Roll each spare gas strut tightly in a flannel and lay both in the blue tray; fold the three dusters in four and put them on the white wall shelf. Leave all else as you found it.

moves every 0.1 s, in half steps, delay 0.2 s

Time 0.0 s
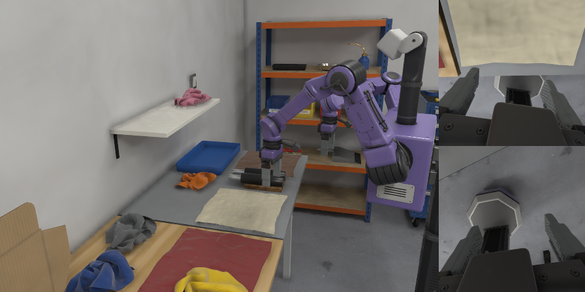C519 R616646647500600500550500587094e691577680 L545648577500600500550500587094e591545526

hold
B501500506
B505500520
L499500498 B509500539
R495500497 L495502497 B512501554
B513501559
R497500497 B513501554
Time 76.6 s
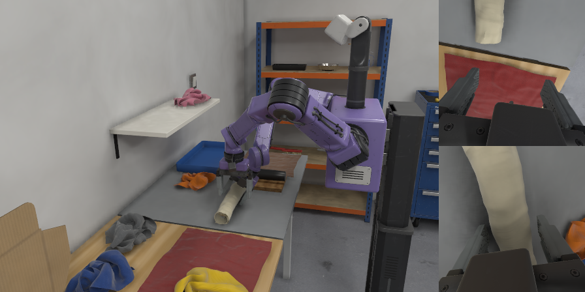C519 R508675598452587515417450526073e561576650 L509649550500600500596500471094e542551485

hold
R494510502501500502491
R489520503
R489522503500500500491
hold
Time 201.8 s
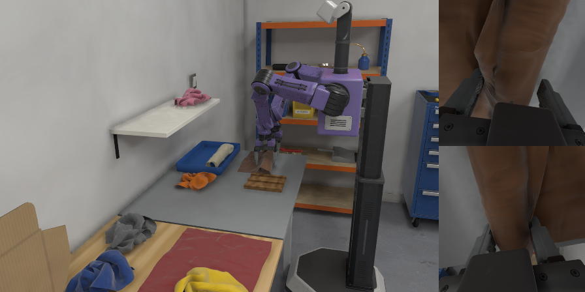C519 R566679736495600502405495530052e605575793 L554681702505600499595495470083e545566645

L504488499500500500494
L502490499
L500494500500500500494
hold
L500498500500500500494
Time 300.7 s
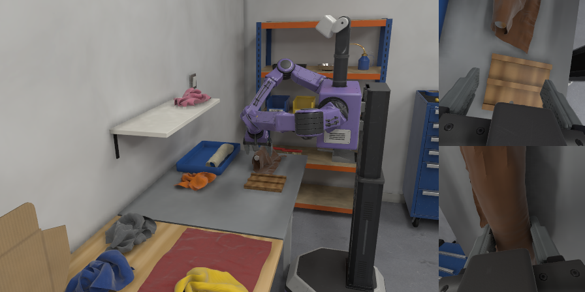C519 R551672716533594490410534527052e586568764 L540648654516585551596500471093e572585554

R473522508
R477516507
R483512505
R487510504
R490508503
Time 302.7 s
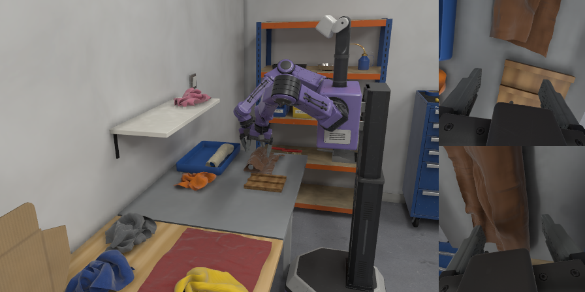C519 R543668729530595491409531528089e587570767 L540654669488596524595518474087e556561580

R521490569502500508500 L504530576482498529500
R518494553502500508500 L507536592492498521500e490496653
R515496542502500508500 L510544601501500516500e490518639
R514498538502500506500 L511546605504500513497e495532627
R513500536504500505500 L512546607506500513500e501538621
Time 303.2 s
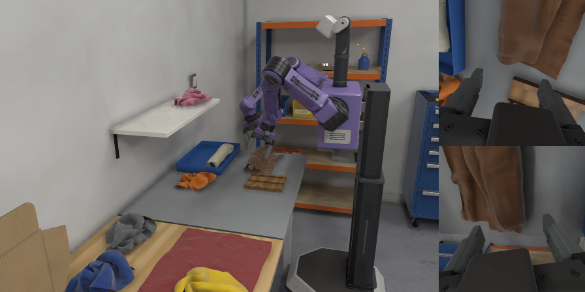C519 R548665744524597492407525528088e597566778 L541660685468594509590534473083e553551616

R514500533504500505500 L510544603506500513496e506542611
R511498524502500506500 L502542575
R506498513 L492540542504500505496
R501498504 L484538515
L483536505
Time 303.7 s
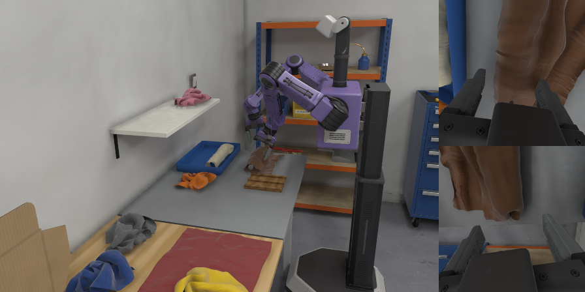C519 R550665751520598494406521529088e602565782 L543669705460591512587542473072e553558641

L488526502
L494514500
hold
hold
hold
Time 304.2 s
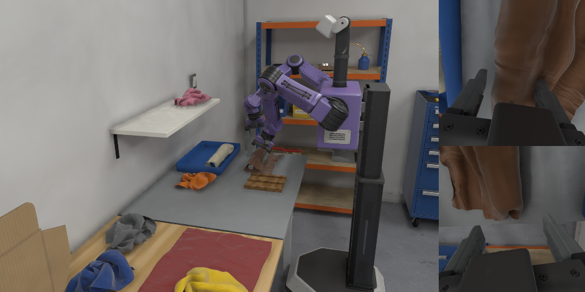C519 R550665751520598494406521529088e603564783 L540675706459591512587542474072e552563645

hold
hold
L499500502
hold
hold
hold
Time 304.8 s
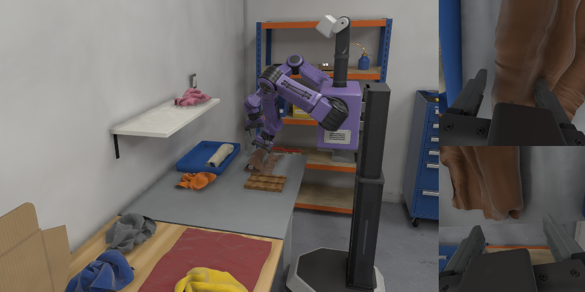C519 R550665751520598494406521529088e603564783 L540675706459590513587543474072e552563644

L498504501500500500497
L496510501
L492514502500500500497
L492516502
hold
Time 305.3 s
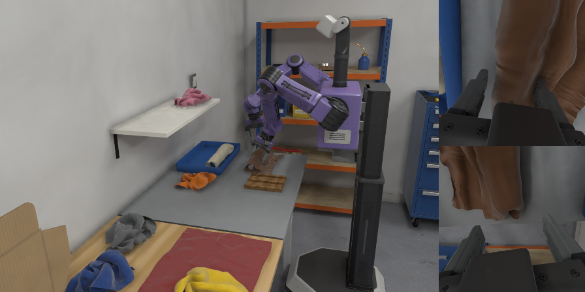C519 R550665751520598494406521529088e603564783 L539676707459590513587543474066e552564645

L498506499
hold
L499500498500500500494
L500500500
L500500500500502500494
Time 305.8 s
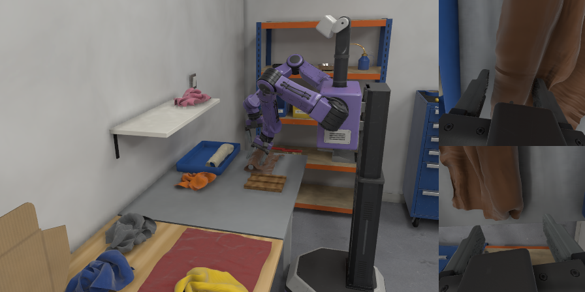C519 R550665751520598494406521529088e603564783 L539678707459591512587542474060e551565646

hold
L500498500500500500494
hold
L500500500500500500494
hold
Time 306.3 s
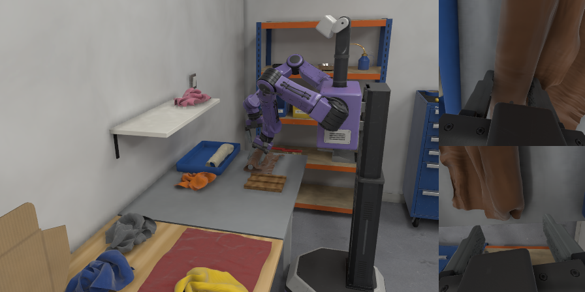C519 R550665751520598494406521529088e603564783 L539678707460591513587542474051e551565645

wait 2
R499502496502500506500 L498500501496500487500
R496504495503500510500 L496500501492500473500e474522470
R493506492504500513500 L492500502488498462500
R493504492505500515500 L492500502488500460500
R493504492505500515500 L492500502487500458500
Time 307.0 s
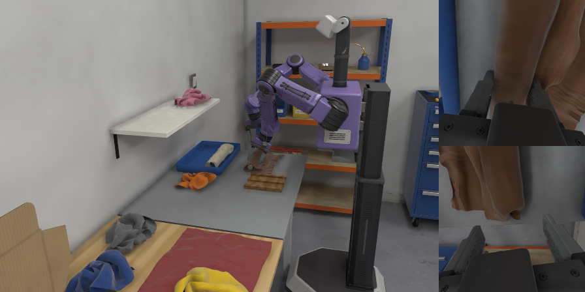C519 R550666751517598494406518529088e603564783 L538678707465593511589537473051e550566644

R494502494505500515500 L492500502488500460500
R496502493505500515500 L492500502488500460500
R495504491505500515500 L494500502488500460500
R493504492505500517500 L494500502489500457500
R493504492505500515500 L495500504489500457500e489562503
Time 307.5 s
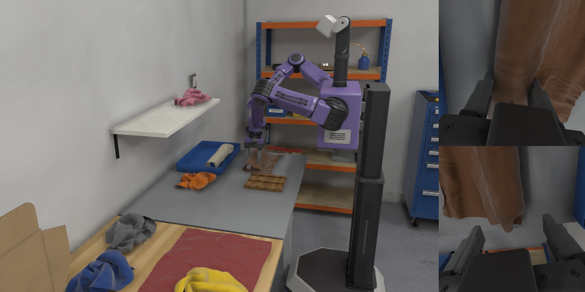C519 R549666749507600498405507529088e604562782 L536678707494600501595506471051e543576638

R494504494505500515500 L495500504487500458500
R494502494505500515500 L495498504488500460500
R492502494505500517500 L494498502488500460500
R493504492505500515500 L492498502488500460500
R493504492505500515500 L492498502487500458500
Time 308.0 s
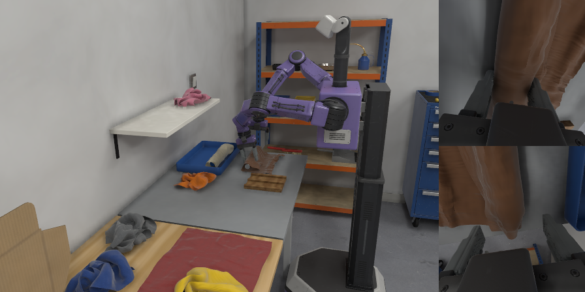C519 R547667747495600501404495529088e605559780 L535678708524597492593474472051e541588639

R493504492505500515500e497490489 L493498504490500461500
L497498503494500473500
hold
hold
hold
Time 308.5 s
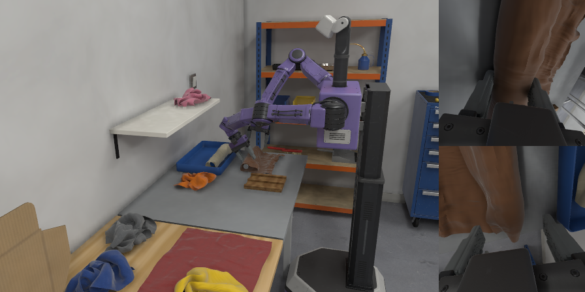C519 R546668746484599505406483529088e605556778 L533678708550585485581447476051e545601649

hold
R497508490503500511496
R494514481507500523500
R494520473509500531496
R494522473510500533500
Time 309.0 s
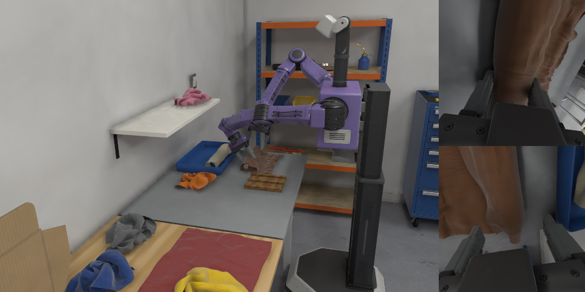C519 R545669746482598506406481529084e604556777 L533678709552584485581446476051e545602650

R494526479508500525494
R491530490503500518500
R487532500502500512494 L500498500
R487532504503500510500
R490524503502500508500
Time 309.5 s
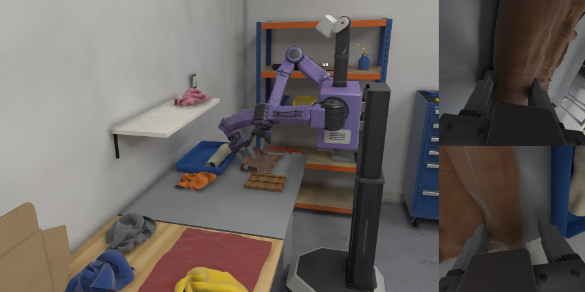C519 R544674741464593512412462527074e598554768 L534678709552584485581446476051e545602650

hold
hold
R500500500500500500494
hold
R500500500500500500494
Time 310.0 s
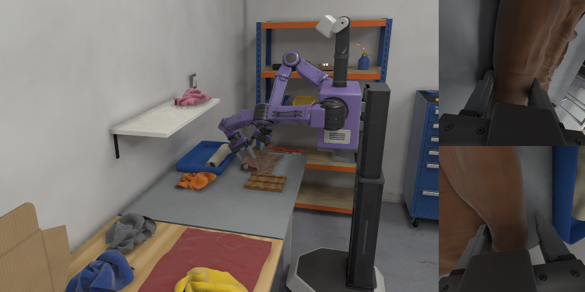C519 R542678742459591513413458527068e595559770 L533678709552584485581446476051e545602650

hold
R500498500500500500494
hold
R500498500500500500494
hold
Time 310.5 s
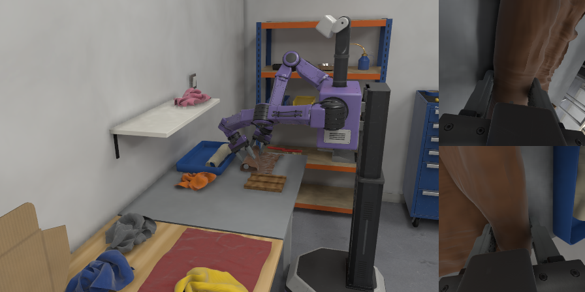C519 R542678742460591512413458527052e595559770 L533678709552584485581446477051e545602650

R500498500501500502494
hold
hold
R500498500500500500500
hold
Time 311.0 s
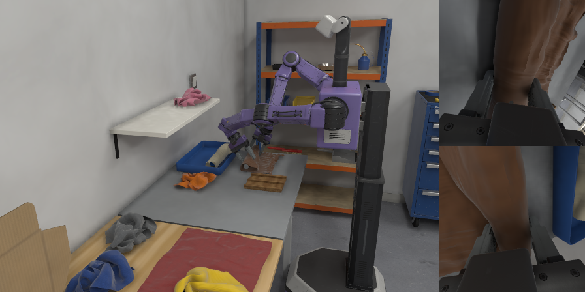C519 R542678742460591512413458527051e595559770 L533678709552584485581446477051e545602650

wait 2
L500498500499504498510
L498492501500504500508
L496488501500502500512
L490478503504500505500
R502498499499500498500 L486472502505500511520
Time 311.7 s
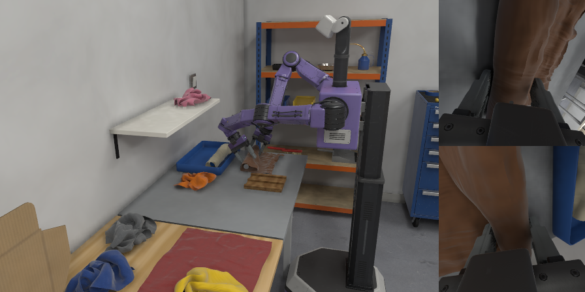C519 R542678742460591512413458526051e595559770 L533678709552584484580446476059e546602650

R501498502497500484500e498486480 L482470503506500519500
R497498503493500471500 L482474503508500525500
R492498502490500461500 L487482504508500527500
R487498500487500458500 L490488503509500529500
R489498499485500457500 L494494502509500529500e488462468
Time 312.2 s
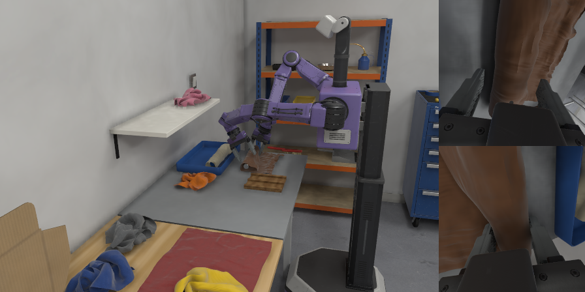C519 R542679742467594511410465527051e595557768 L531673709544589487585454474079e544596647

R491498498482500455500 L494498502509500529500
R494498500484500455500 L494500502508500527500
R496498499484500455500 L496500501508500527500
R496498499486502454500 L496500499509500529500
R496498499487500456500 L496502501508500527500
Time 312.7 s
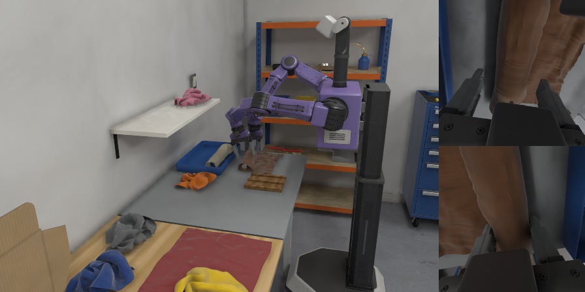C519 R540679743498600501404498529051e593565773 L529672710525597492593474472079e542587641

R498498499489500470500 L498500501506500519500
R499498498
hold
hold
hold
